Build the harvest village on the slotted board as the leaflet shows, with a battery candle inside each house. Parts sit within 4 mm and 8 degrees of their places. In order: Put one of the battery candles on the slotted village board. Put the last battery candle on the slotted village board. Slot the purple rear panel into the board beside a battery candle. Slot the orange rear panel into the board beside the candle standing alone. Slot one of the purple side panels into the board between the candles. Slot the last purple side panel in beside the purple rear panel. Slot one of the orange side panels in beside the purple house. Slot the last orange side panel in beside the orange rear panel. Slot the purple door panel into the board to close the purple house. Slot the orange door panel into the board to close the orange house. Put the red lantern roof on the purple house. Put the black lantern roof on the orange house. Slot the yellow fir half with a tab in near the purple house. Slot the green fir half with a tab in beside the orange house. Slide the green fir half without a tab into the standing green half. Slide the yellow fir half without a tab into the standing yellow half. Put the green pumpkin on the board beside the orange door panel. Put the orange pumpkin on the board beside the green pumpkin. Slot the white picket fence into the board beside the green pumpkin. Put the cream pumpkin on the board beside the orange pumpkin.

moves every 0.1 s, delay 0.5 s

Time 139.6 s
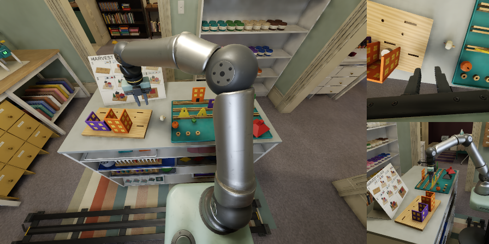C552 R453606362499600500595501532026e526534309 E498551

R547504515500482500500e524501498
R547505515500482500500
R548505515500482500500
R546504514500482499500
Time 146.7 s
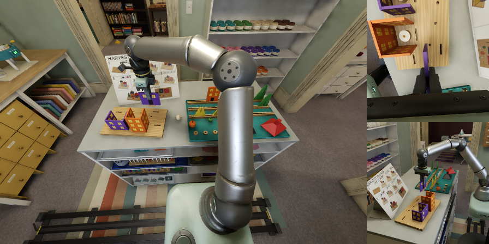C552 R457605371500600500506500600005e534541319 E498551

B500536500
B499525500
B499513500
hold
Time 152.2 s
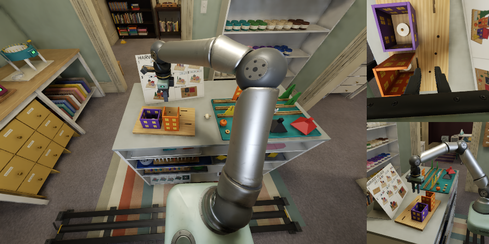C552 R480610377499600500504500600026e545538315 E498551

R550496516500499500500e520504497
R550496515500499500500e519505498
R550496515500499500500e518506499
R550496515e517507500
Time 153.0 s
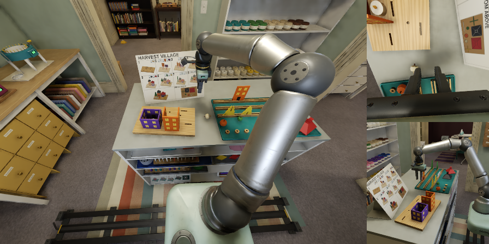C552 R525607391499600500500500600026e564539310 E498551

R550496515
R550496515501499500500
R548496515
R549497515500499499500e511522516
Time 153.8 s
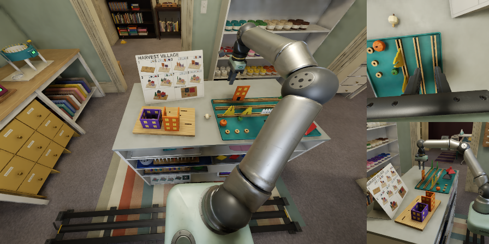C552 R566603403499600500497500600026e577549314 E498551

R503515500
hold
hold
hold
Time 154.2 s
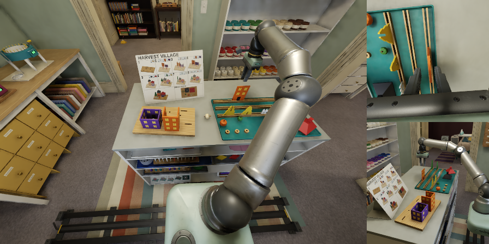C552 R590602410499600500495500600026e581559322 E498551

R500513500500500499500
R500527499
R500535499
R500537499e512508497
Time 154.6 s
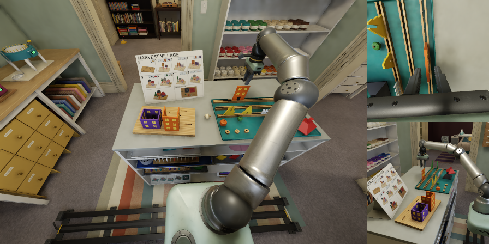C552 R594609411499600500495500600026e583561322 E498551

R499532500
R500523500
R499512500
hold
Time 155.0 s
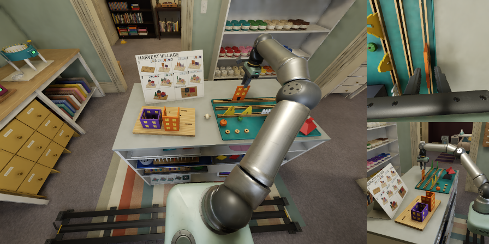C552 R594616411500600500495500600026e585561321 E498551

hold
hold
R500500500500500500474
hold
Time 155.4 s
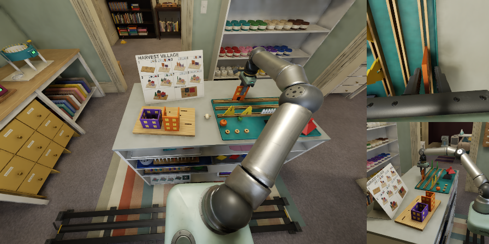C552 R593629411500600500495500600026e589565321 E498551

hold
hold
hold
hold
R500483500
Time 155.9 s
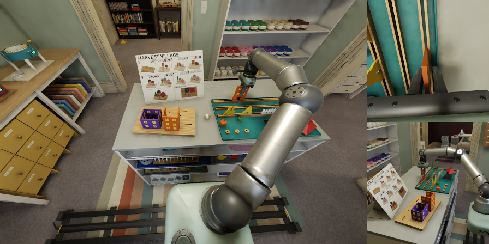C552 R593629411500600500495500600006e589565321 E498551

R498468499
R484465494
R470471488500501500500
R459477483
R455483481500501500500e489476483
R453486481e489479484
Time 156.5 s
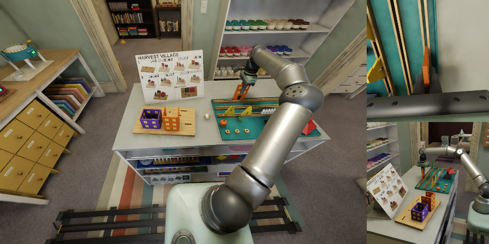C552 R593624411500600500495500600005e588564321 E498551

R453486481499502501500
R453486481
R453487481500501501500
R453487481500502500500
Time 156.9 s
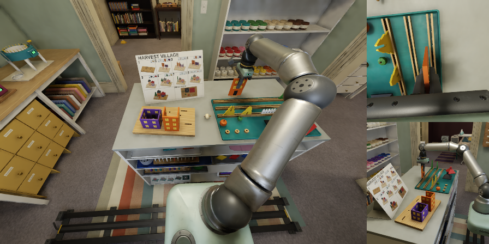C552 R579612405501600501496499600005e583554316 E498551

R453486481
R453486481500501500500e483486490
R453486481500501501500
R454487481499501501500
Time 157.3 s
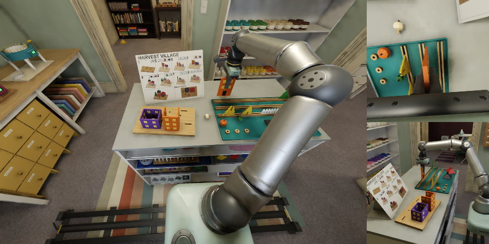C552 R561607398500600500498500600005e577544309 E498551

R453487481499501500500
R453486481500502500500
R453486481
R453487481500501501500
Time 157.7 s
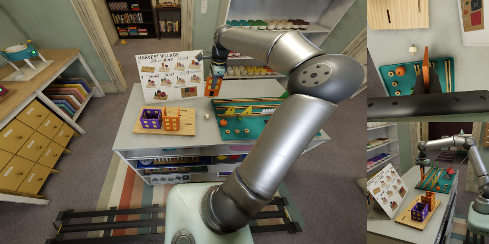C552 R537600388501600501500499600005e568537303 E498551

R453487481500501500500e483496499
R453487481500502500500
R455492482
R462510484
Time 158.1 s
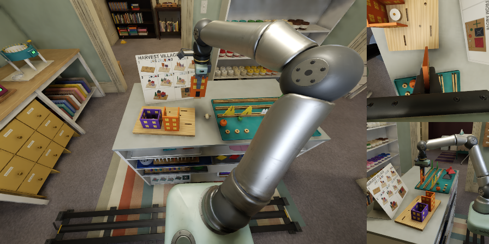C552 R516594380500600500503500600005e559532300 E498551

R472529488
R485543494
R495549499
R500549500500501501500e506509516
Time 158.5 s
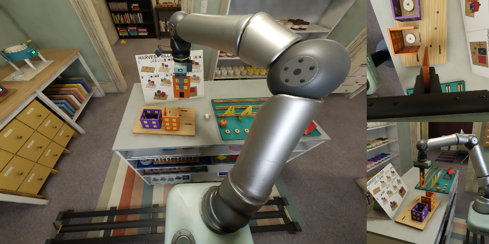C552 R495589371500600501505499600005e551529299 E498551

R501546500
R500536500500500500500
R499524500
R500512500
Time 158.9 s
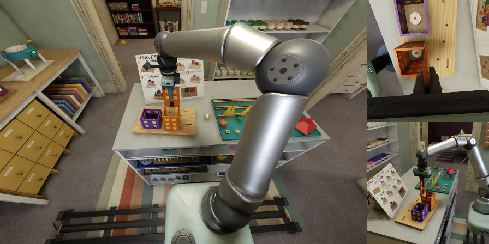C552 R485603367500600500505500600005e547530302 E498551

hold
hold
hold
R500500498
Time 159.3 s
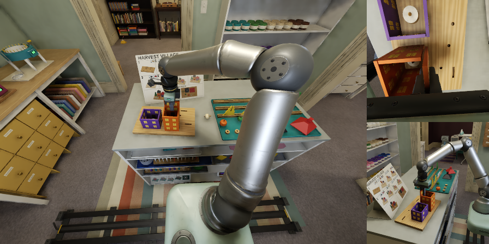C552 R485621367500600500506500600005e548534308 E498551

R500501496
R500502497
R500503499
R500505500
R500506500
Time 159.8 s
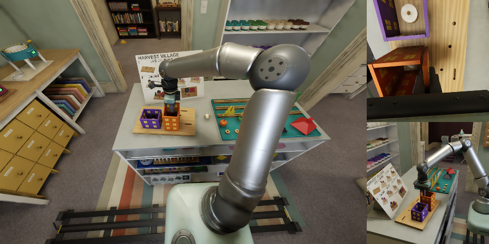C552 R485623367500600500506500600005e548535309 E498551

R500509500
R500510500
R500506500
hold
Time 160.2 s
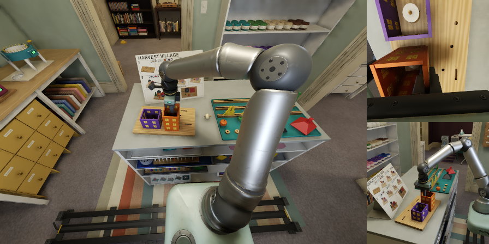C552 R485624366500600500506500600005e548534309 E498551

R500500500
hold
R500500500500500500510
hold
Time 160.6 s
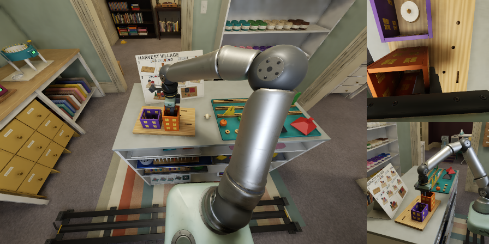C552 R485628366500600500506500600005e548535310 E498551

hold
hold
R500497500
R500482500
R500466500
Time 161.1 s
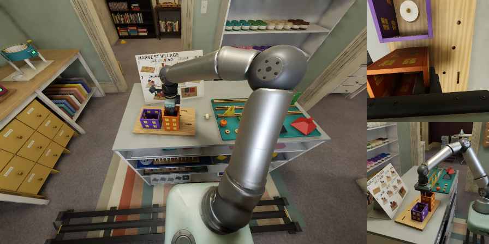C552 R485628366500600500506500600014e548536311 E498551

R503455500
R509453500500500500525e504490480
R524465499500503500500
R538480499500506500500
R547493498499508500500
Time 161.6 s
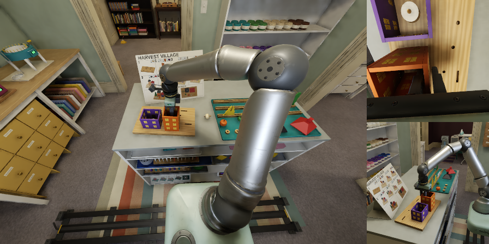C552 R485625366500600500506500600015e548535309 E498551

R552502498499508500500
R554505498500508500500
R554505498500508500500e507494477
R554505498500508499500e507496482
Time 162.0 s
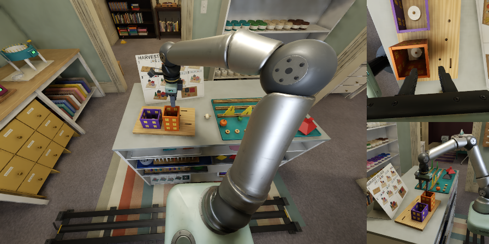C552 R490606366500600501508499600040e549529299 E498551

R554505498500508499500
R553505497500508500500
R554505498500508500500
R554505498500508500500
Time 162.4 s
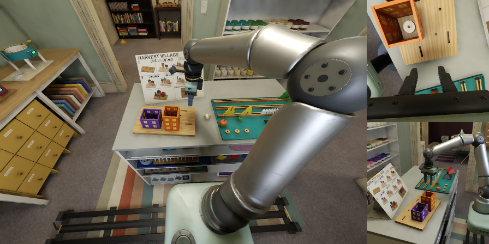C552 R512606365499600500520500598040e553525286 E498551

R553504498500508499500
R554505498499508499500e517504498
R554505498499508500500e521506499
R554505498500508500500e521506499
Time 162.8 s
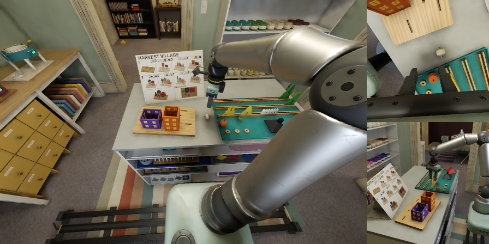C552 R536608364499600500532500595040e555523279 E498551

R553505498500508499500e521506500
R553505498500508499500e522508501
R554505499500507500500
R554505498500507500500
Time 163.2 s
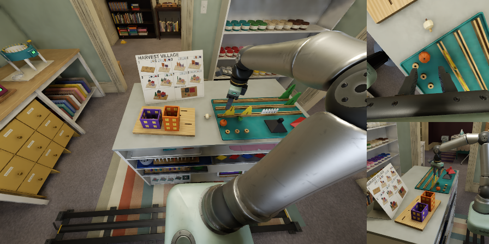C552 R560610363500600500543500590040e560524277 E498551

R554505498500508500500
R553504498500508499500
R553505498500508499500
R553505498500508499500
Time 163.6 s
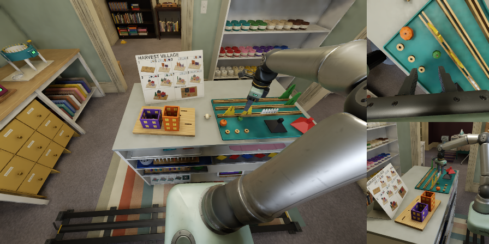C552 R584612362500600500554500584040e570527277 E498551

R554505498501508500500e527519504
R554505498500508500500e528521505
R554505498500508499500e526522508
R553505499500508499500
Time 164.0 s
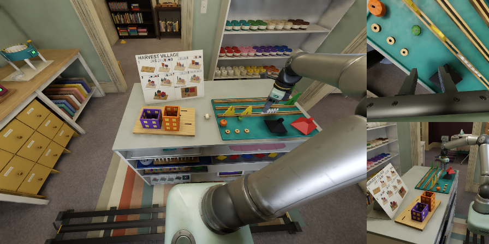C552 R608614361499600500563501577040e581533278 E498551

R553505498500508500500
R553506498500508500500
R552506498500508499500
R550505498500507499500
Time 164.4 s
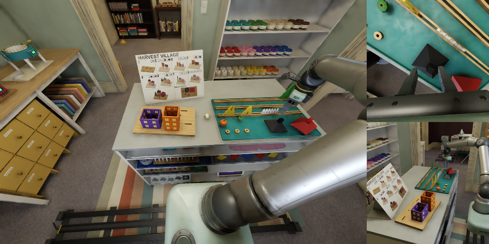C552 R632616360499600500573501569040e593541281 E498551

R545505499500506499500
R530509500500505499500
R515511500
R506507500
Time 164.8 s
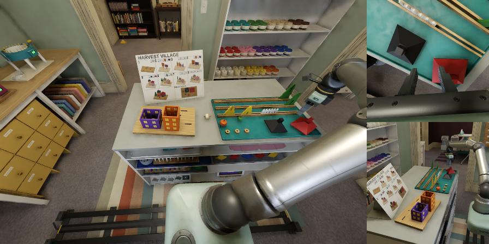C552 R656619359499600500581501559040e603553286 E498551

R502503500
hold
hold
R499511497500501500500
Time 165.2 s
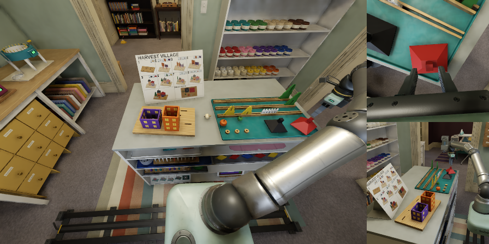C552 R674622358499600500586501551040e611567295 E498551

R497522495
R498523497
R499518499
R500510500
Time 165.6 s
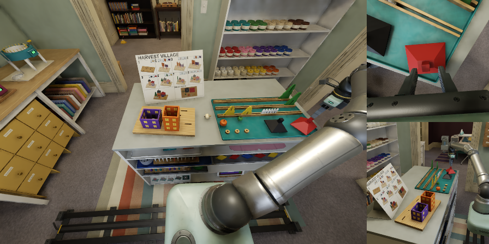C552 R676623358500600500586500551040e611569295 E498551

R500503500
hold
R500500500
R500500500501500501460
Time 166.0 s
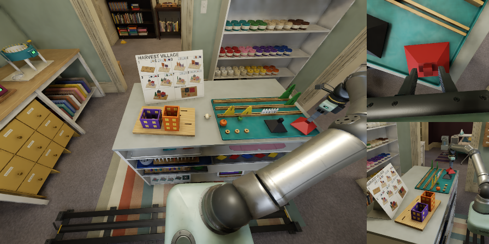C552 R675631357500600500587500550040e612568293 E498551

R500500500
R500500500500500500500
hold
hold
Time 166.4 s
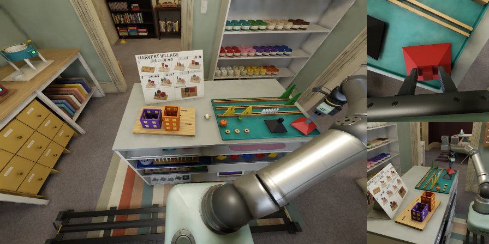C552 R675633357500600500587500550040e613568292 E498551

hold
R500483500e499498499
R497466500e496493500
R489457500
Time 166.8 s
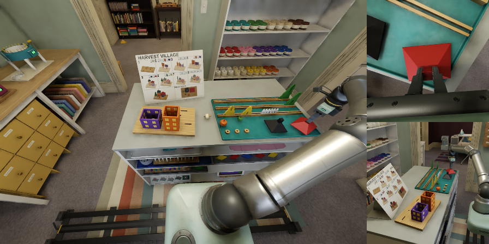C552 R675633357499600501587500550017e613569292 E498551

R478457501500501500500
R465465500500503500500
R455477500500504500500
R450487500499505500500
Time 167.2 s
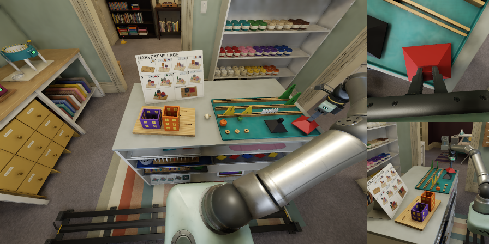C552 R675628357499600500587500550017e612568292 E498551

R448492501500505501500
R447494501500504501500e474472485
R447494500500504501500e474475487
R447494501500504501500e471477490
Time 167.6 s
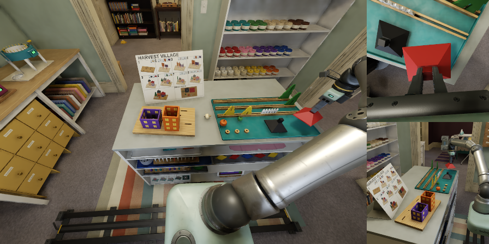C552 R663612357500600501588500548017e606557289 E498551

R447494501500503500500e470479492
R448494501500504500500
R448494500500504501500
R448494501500504501500
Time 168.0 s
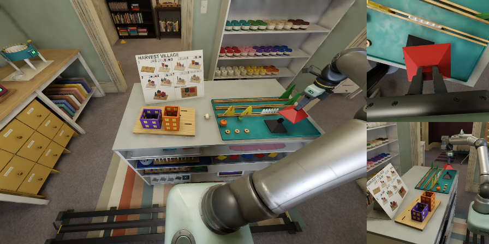C552 R640609358500600500591500541017e594542282 E498551

R448494501499504500500
R447494501499504500500
R447495501500504500500
R448495501500504501500
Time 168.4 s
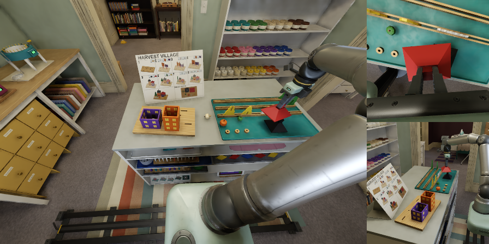C552 R616606358500600501594500535017e580532278 E498551

R448494501500504501500e475492494
R447494501500503500500
R447494500500504500500
R447494501500504500500
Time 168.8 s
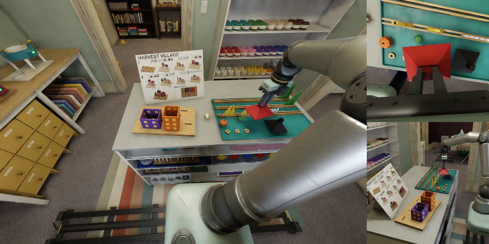C552 R593604358500600500596500530017e565525276 E498551

R448494501500504500500
R448495501500504501500
R447495501500504501500
R448494501500504501500
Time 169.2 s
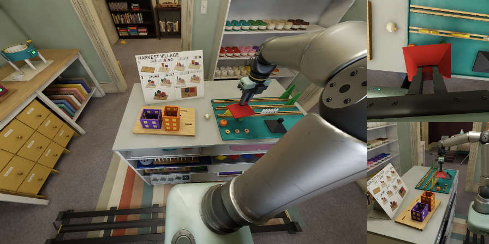C552 R569602359500600500597500524017e552522273 E498551

R448494501500503500500
R448495501500503500500
R447495501500504500500e508502511
R447494501500504501500e511504517
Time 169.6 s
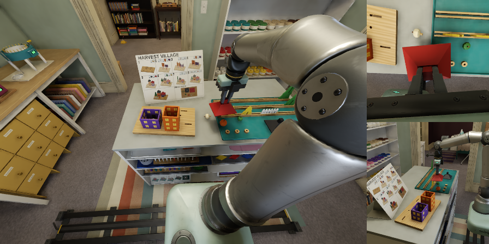C552 R546599359500600501598500517017e542520271 E498551

R449494502500504501500e509505521
R447495501500504500500
R447495501500504500500
R448495501500504501500
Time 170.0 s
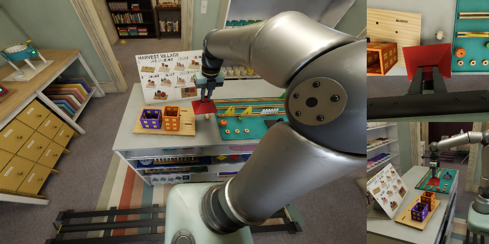C552 R522597360500600500599499512017e540520272 E498551

R447495501500504501500
R447495501500504500500
R448496501500504500500
R448500501500504501500e480515533
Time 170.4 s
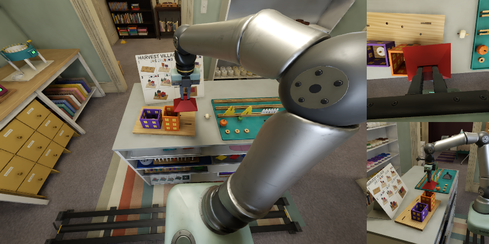C552 R499594360501600500600499506017e544522281 E498551

R451507501500504501500e478516531
R464522501500503500500e482514523
R479535500e490510516
R492533500e497506510
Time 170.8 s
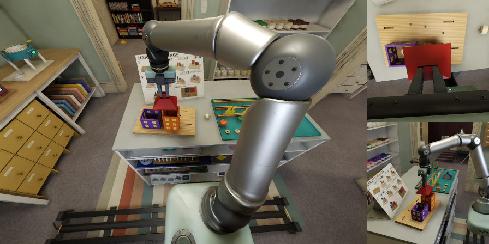C552 R475592361501600500600499499017e540527295 E498551

R498524500e501504505
R500512500
R501504500
hold
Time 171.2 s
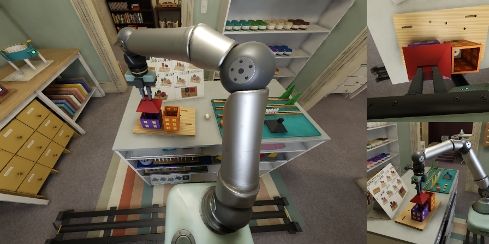C552 R457599361501600500600499494017e531533308 E498551

R500499500
hold
R500501499502500501500
R500502499503500501500
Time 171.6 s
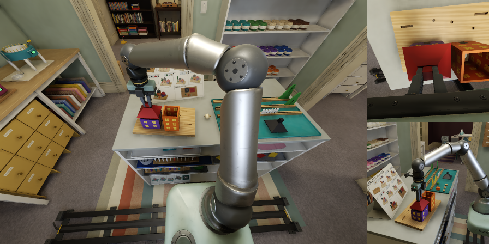C552 R456608361500600500600500494017e530536312 E498551

R500502499502500501500
R500503500
R501504500
R500506500
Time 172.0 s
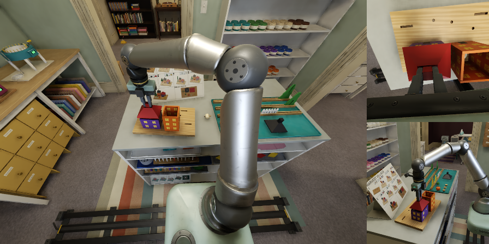C552 R456608361500600500600500494017e530536312 E498551

R500507500
R500506500
hold
R500501500
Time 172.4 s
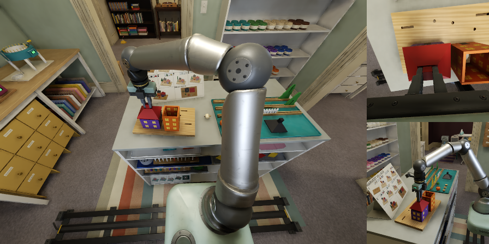C552 R456609361499600503600502494017e531535310 E498551

hold
hold
R500501500500500500513
hold
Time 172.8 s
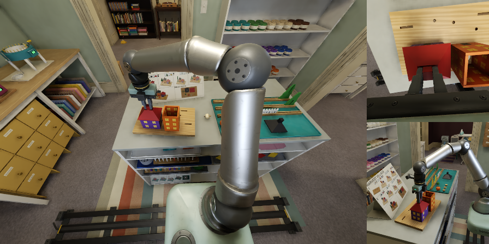C552 R456612361499600503600501494017e531535311 E498551

hold
hold
R501491500
R502475500
R513468499501500500510
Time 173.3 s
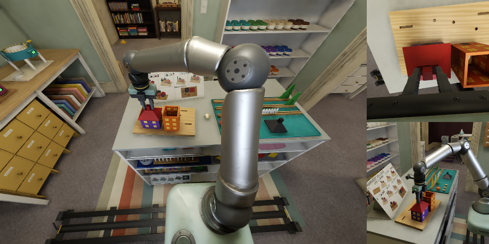C552 R456612361499600503600501494030e531535311 E498551

R530471499500499500500e518487479
R543482499e523486475
R550497500e522486471
R551505499500499499500e519487469
R553507499
